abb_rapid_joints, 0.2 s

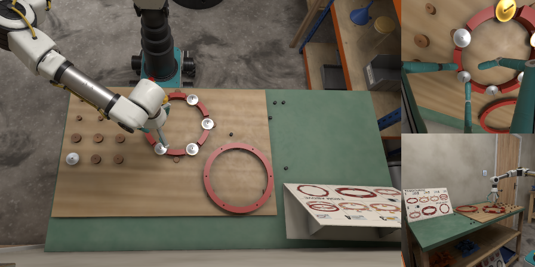R joints 113 14 -115 82 -71 72 151, 564 48 61, 0 1 -100, 0 100 1, 49, tips 0 -31 170, 27 16 170, -27 15 170. Torso joints 256. Base. Camera 898 151 1020, -33 5 -94, 0 100 6
MoveAbsJ [112.8,14.3,-115.1,82.0,-71.2,71.7,151.1], vmax, fine, tool0;
g_MoveTo 49.4;
Set_thumb [0.0,-31.3,170.4];
Set_index [27.0,15.5,170.0];
Set_middle [-26.9,15.3,170.4];
Set_torso [255.8];
Set_base [0.0,0.0,0.0];

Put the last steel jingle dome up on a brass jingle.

MoveAbsJ [113.1,22.4,-116.2,83.4,-72.4,72.6,144.8], vmax, fine, tool0;
g_MoveTo 49.2;
Set_thumb [0.0,-31.3,170.5];
Set_index [26.8,15.3,170.0];
Set_middle [-27.1,15.5,169.7];
